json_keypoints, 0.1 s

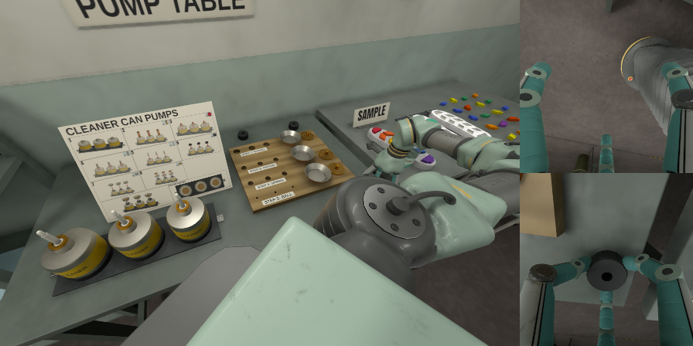R 26 -713 -1, 0 0 -100, -78 -62 0, 44, tips 0 -29 146, 26 16 146, -26 15 146. L 301 382 188, 0 0 -100, 33 -95 0, 142, tips 0 82 147, 71 -41 147, -71 -41 147. Base. Head -50 48. Camera 72 -62 571, 43 -51 -74, -77 -64 0
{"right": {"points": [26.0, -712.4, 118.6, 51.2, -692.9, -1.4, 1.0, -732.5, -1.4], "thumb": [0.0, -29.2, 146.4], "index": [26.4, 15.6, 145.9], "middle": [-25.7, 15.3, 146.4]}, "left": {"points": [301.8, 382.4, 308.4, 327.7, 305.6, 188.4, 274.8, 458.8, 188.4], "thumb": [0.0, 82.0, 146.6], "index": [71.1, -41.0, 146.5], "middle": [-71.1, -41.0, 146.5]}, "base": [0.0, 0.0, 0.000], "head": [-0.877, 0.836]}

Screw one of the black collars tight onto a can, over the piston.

{"right": {"points": [26.3, -712.2, 124.2, 45.3, -697.6, 4.2, 7.5, -727.4, 4.3], "thumb": [0.0, -3.1, 133.6], "index": [-5.1, -2.3, 128.2], "middle": [6.7, -3.7, 126.6]}, "left": {"points": [301.6, 382.4, 308.5, 327.6, 305.6, 188.5, 274.7, 458.8, 188.4]}}
